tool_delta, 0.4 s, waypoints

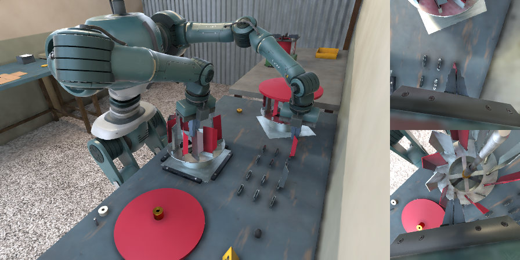R -27 390 627, -13 98 16, 83 2 56, 0. L 326 464 687, 10 98 19, 86 1 -51, 0. Base. Camera 561, -3 52 85, 100 6 0

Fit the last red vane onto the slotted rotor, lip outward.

R512487510496502529500 L507491463500498512500
